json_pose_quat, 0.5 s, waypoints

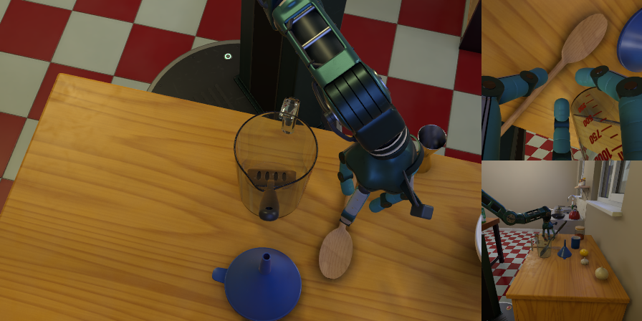R 141 545 82, 20 2 -98, 81 -57 15, 35, tips 0 -26 152, 22 13 152, -22 13 152. Camera 543 842 1132, -25 -38 -89, -85 52 2
{"arm": {"position": [0.141, 0.545, 0.082], "rotation": [0.035, 0.881, 0.463, 0.093], "gripper": 0.035, "thumb": [0.000, -0.026, 0.152], "index": [0.022, 0.013, 0.152], "middle": [-0.022, 0.013, 0.152]}}

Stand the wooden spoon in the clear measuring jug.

{"arm": {"position": [0.148, 0.527, 0.046], "rotation": [0.000, 0.930, 0.368, -0.001], "index": [0.022, 0.012, 0.152], "middle": [-0.022, 0.012, 0.152]}}
